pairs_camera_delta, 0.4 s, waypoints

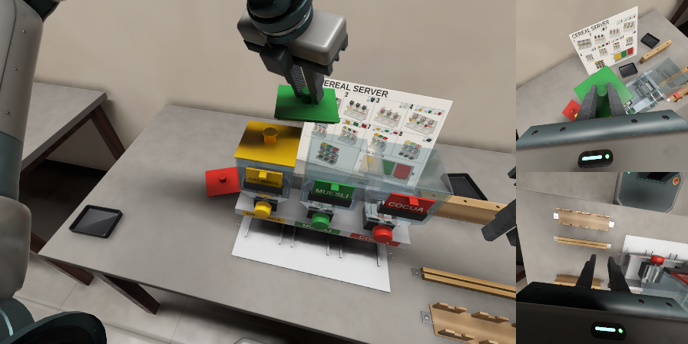R 429 109 436, 0 67 75, -97 -18 16, 29. L 90 -141 442, 35 21 91, 79 46 -41, 24. Base. Camera 636, 0 -66 -75

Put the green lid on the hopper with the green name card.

R: position x=+0 y=+0 z=+0 | L: position x=+57 y=+72 z=-26 rotation rx=+0.2 ry=+4.1 rz=+3.9 grip=-10 | base forward=+0 left=+0 turn_left=+0.0
